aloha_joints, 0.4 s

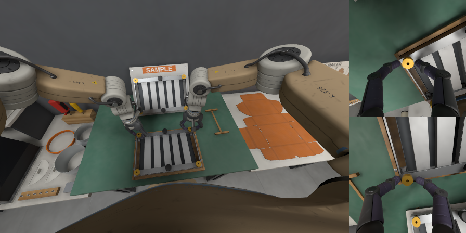R joints 88 10 -113 83 -67 1 89, 395 -137 53, -1 0 -100, 25 97 0, 34, tips 0 -25 146, 0 25 147. L joints 96 6 -127 87 -54 7 -126, 396 139 51, 0 0 -100, -45 -89 0, 33, tips 0 25 146, 0 -25 146. Torso joints 606. Base. Camera 91 -10 605, 58 -8 -81, -14 -99 0
[1.673, 0.110, -2.217, 1.514, -0.939, 0.121, -2.194, 0.27, 0.000, 0.025, 0.146, 0.000, -0.025, 0.146, 1.540, 0.173, -1.966, 1.452, -1.166, 0.013, 1.545, 0.27, 0.000, -0.025, 0.146, 0.000, 0.025, 0.147, 0.606, 0.000, 0.000, 0.000]

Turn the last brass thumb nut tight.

[1.673, 0.105, -2.216, 1.504, -0.940, 0.128, -2.197, 0.15, 0.000, 0.018, 0.146, 0.000, -0.017, 0.146, 1.538, 0.175, -1.968, 1.451, -1.163, 0.011, 1.542, 0.14, 0.000, -0.016, 0.146, 0.000, 0.017, 0.147, 0.606, 0.000, 0.000, 0.000]
